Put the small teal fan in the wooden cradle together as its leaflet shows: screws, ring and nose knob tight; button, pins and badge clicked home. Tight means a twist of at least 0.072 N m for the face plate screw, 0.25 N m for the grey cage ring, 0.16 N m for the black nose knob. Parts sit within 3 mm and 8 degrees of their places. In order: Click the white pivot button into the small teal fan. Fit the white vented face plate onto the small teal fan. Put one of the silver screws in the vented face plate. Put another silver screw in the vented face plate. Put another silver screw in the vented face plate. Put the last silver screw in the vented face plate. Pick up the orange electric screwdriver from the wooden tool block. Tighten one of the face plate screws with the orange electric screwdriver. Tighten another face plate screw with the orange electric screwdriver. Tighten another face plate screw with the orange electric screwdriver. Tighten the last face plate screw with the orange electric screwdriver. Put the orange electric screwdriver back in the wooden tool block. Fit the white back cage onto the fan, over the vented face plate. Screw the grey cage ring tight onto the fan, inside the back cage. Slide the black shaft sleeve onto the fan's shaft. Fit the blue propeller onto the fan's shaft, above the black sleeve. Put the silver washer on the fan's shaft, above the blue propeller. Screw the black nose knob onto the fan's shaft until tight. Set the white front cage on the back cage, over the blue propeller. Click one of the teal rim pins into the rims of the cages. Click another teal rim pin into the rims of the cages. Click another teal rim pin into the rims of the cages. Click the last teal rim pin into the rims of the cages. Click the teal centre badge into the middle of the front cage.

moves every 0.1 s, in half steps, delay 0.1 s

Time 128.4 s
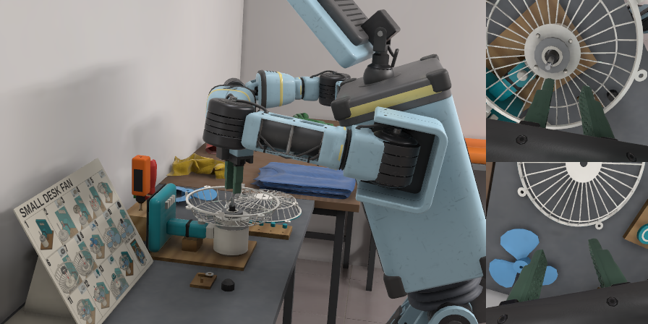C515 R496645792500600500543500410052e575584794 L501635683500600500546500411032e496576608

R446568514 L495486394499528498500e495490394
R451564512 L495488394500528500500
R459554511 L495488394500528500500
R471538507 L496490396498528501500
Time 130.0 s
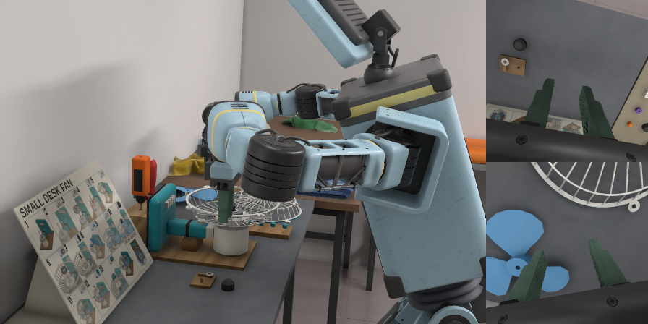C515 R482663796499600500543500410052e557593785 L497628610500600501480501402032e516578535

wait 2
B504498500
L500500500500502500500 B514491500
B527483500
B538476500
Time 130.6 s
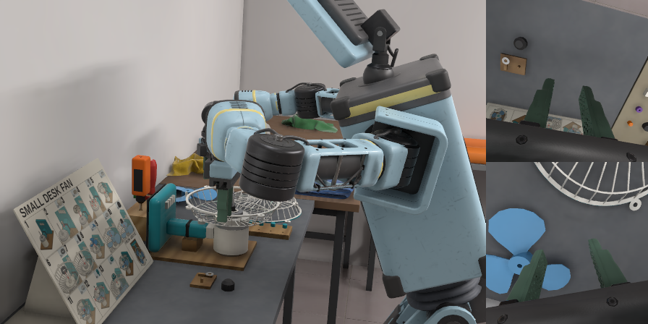C515 R480662797499600500543501410052e555593787 L496627611500600501480501402032e514578537

B542474500
B538476501
B527482501
B512492500
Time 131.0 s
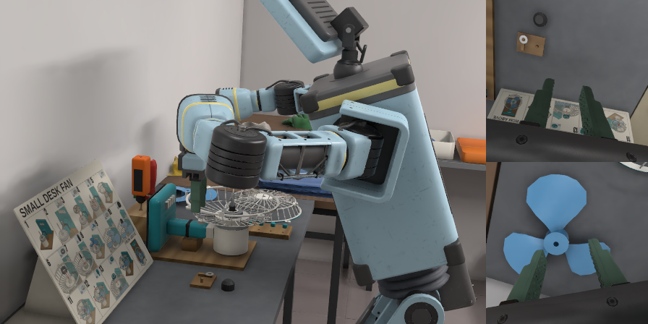C515 R465664812500600500543500410052e540593800 L480628626501600500479501402032e500578550

hold
hold
hold
hold
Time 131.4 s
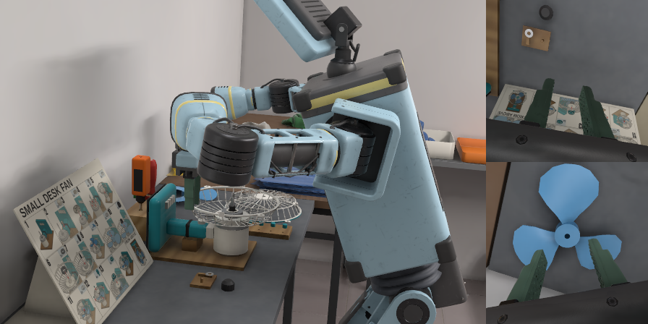C515 R463663813499600500543500410052e538593803 L478628628500600501479501402032e497578553

hold
hold
hold
hold
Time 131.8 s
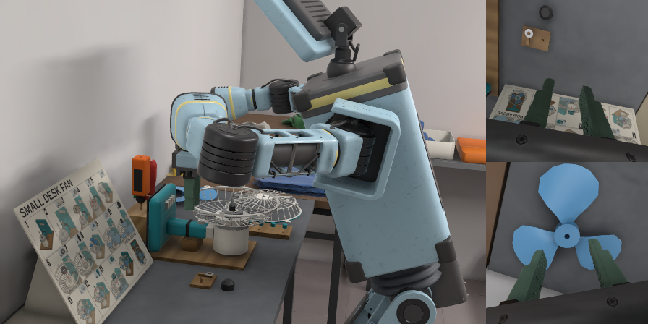C515 R463663813499600500543500410052e538593803 L478628628500600501479501402032e497578553

hold
R501518502
R503536501
R503550501
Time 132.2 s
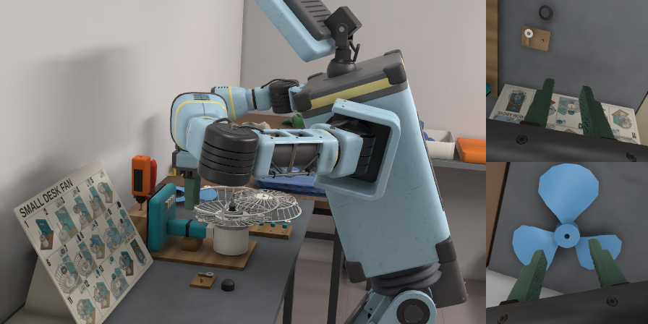C515 R463664814499600500543500410052e538593803 L478628628500600501479501402032e497578553

R501552502
R501550502
R501540502
R500522500
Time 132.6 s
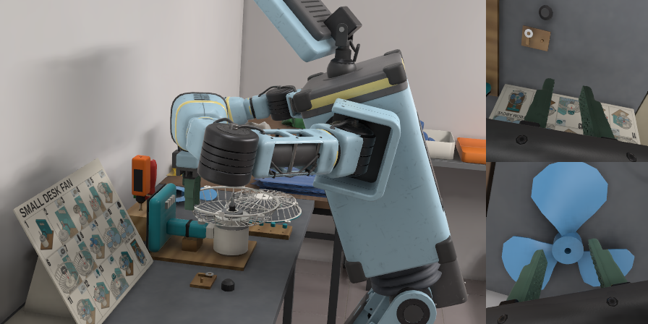C515 R463675814500600500543500410052e536599801 L478628628500600501479501402032e497578553

hold
hold
R500500500500500500474
hold
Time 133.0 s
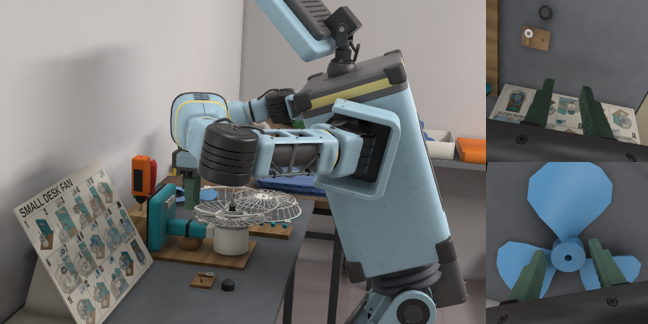C515 R463678814499600500543500410052e536600800 L478628628500600501479501402032e497578553

hold
hold
R500498500
R500486500
R501472496
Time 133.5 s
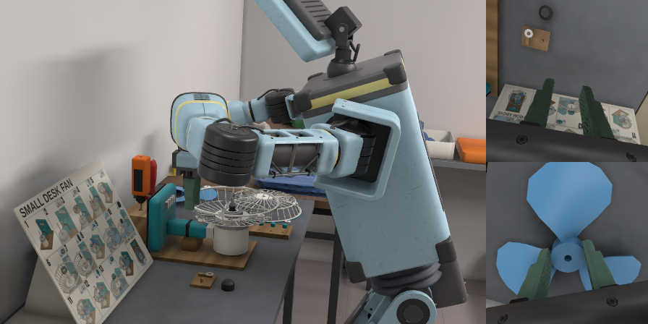C515 R463678814500600500543500410038e536600800 L478628628500600501479501402032e497578553

R508454472500506500500
R517444448500512500500
R525440429500514500500
R528444417500516500500
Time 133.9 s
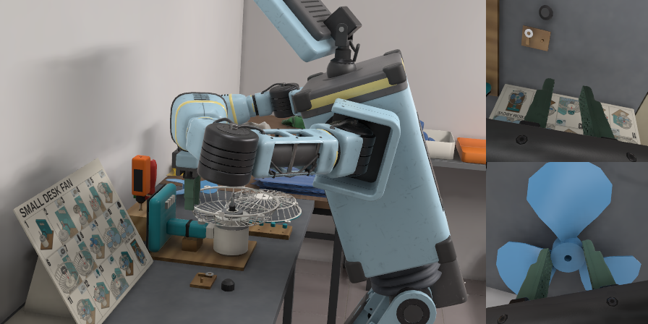C515 R465669808499600500539501408038e540595804 L478628628500600501479501402032e497578553

R528446411499518498500
R528448411499520498500
R527448409499520498500e506474504
R527446409497518499500e503472501
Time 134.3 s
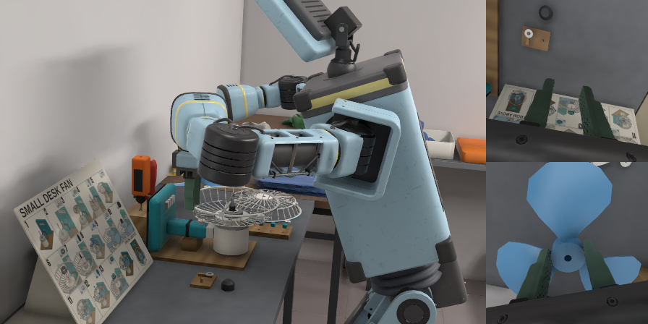C515 R471657790499600501527501404038e545590807 L478628628500600501479501402032e497578553

R529446408497518499500
R527446409500518500500
R527450409500518500500
R527446409498518501500
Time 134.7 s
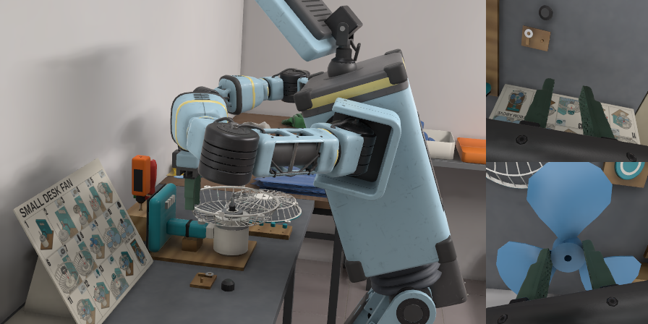C515 R477646770499600501513501401038e545585807 L478628628500600501479501402032e497577553

R529448408497518499500
R528454407499520498500e466476480
R530464404499520498500e460474473
R531474402500520500500e456478468
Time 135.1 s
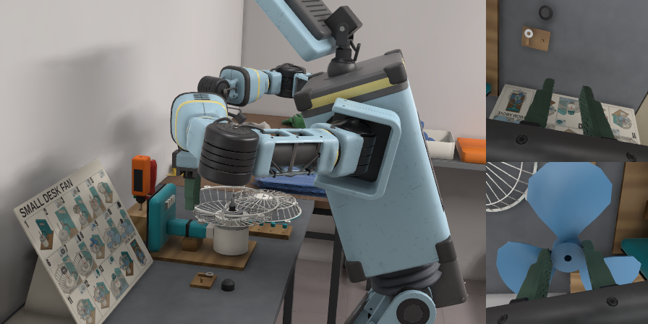C515 R483635750499600500499500400038e539580804 L478628628500600501479501402032e497578553

R530480400500520500500e449482460
R532486399499522498500e445484453
R532488399497522499500e445484448
R532490397498520501500
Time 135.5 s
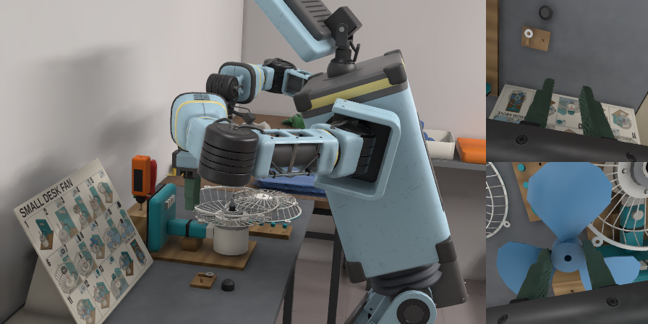C515 R490631728499600501483500401038e528576795 L478628628500600501479501402032e497578553

R532494397500520500500
R530496400500522500500
R529498408498520501500
R525498422498516501500
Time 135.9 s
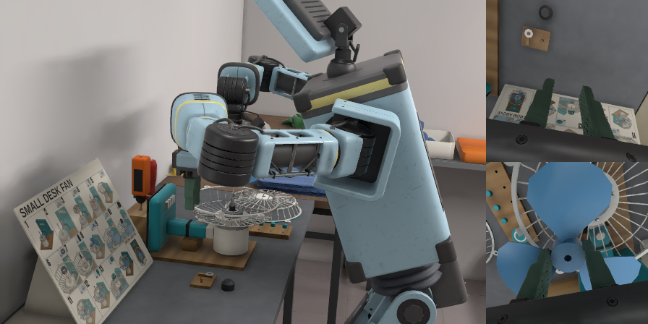C515 R497629706499600500468500405038e516573781 L478628628500600501479501402032e497578553

R518498446500512500500
R510498467
R504498486
R501500496498502501500
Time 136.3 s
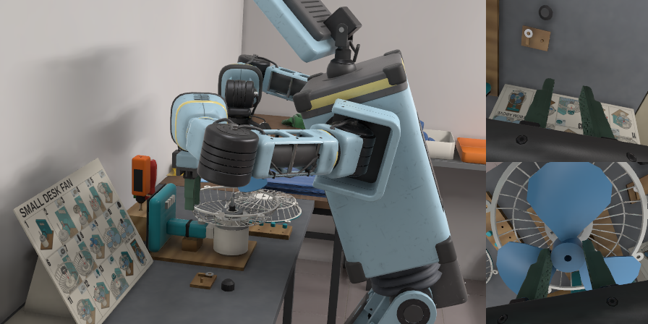C515 R501629693499600500460500409038e509571770 L478628628500600501479501402032e497578553

R500500500
R500500500500500500500
R500502500
R500516500
